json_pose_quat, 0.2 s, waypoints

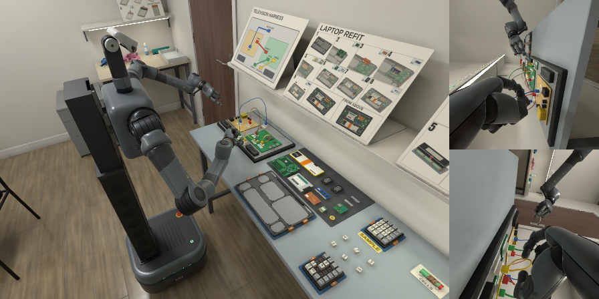R 530 -80 80, 89 13 -44, -4 98 20, 11, tips 17 27 107, 26 65 109, 6 44 75, -13 40 67. L 605 296 117, 71 -32 -62, 25 95 -21, 0, tips 35 -77 94, 30 -110 120, 6 -40 65, -13 -38 59. Base. Camera -11 -1042 877, 33 71 -62, 89 -46 -6
{"right": {"position": [0.530, -0.080, 0.080], "rotation": [0.522, 0.035, 0.846, 0.097], "gripper": 0.011, "thumb": [0.017, 0.027, 0.107], "index": [0.026, 0.065, 0.109], "middle": [0.006, 0.044, 0.075], "ring": [-0.013, 0.040, 0.067]}, "left": {"position": [0.605, 0.296, 0.117], "rotation": [0.407, 0.071, 0.898, -0.148], "gripper": 0.000, "thumb": [0.035, -0.077, 0.094], "index": [0.030, -0.110, 0.120], "middle": [0.006, -0.040, 0.065], "ring": [-0.013, -0.038, 0.059]}, "base": [0.000, 0.000, 0.000]}

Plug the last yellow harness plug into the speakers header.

{"right": {"position": [0.519, -0.154, 0.108], "ring": [-0.013, 0.040, 0.066]}, "left": {"position": [0.604, 0.295, 0.117], "rotation": [0.404, 0.068, 0.901, -0.144], "thumb": [0.035, -0.078, 0.094], "index": [0.029, -0.109, 0.120]}, "base": [0.000, 0.000, 0.001]}
